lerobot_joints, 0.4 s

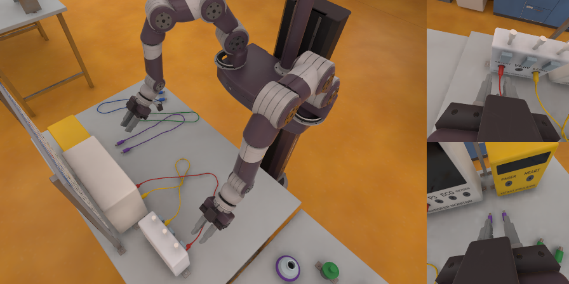R joints 25 34 47 93 -24 -43 4, 509 -331 100, 74 -4 -67, -6 -100 -1, 28. L joints 4 42 34 93 -5 -38 1, 582 212 108, 74 0 -67, 0 -100 0, 28. Torso joints 774. Base. Camera 745 424 966, -42 -42 -80, -73 68 2
{"right_j1.pos": 25.2, "right_j2.pos": 34.2, "right_j3.pos": 47.1, "right_j4.pos": 93.3, "right_j5.pos": -24.3, "right_j6.pos": -42.7, "right_j7.pos": 3.6, "right_grip.pos": 29, "left_j1.pos": 3.9, "left_j2.pos": 42.5, "left_j3.pos": 33.9, "left_j4.pos": 92.9, "left_j5.pos": -5.0, "left_j6.pos": -37.5, "left_j7.pos": 1.4, "left_grip.pos": 29, "t1.pos": 774.0, "forward.pos": 0.0, "left.pos": 0.0, "turn_left.pos": 0.0}

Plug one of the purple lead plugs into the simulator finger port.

{"right_j1.pos": 25.8, "right_j2.pos": 41.2, "right_j3.pos": 46.5, "right_j4.pos": 86.6, "right_j5.pos": -22.8, "right_j6.pos": -42.5, "right_j7.pos": 3.0, "right_grip.pos": 29, "left_j1.pos": 15.1, "left_j2.pos": 26.3, "left_j3.pos": 37.3, "left_j4.pos": 110.1, "left_j5.pos": -17.2, "left_j6.pos": -41.4, "left_j7.pos": 2.8, "left_grip.pos": 29, "t1.pos": 774.1, "forward.pos": 0.2, "left.pos": 0.1, "turn_left.pos": 0.0}
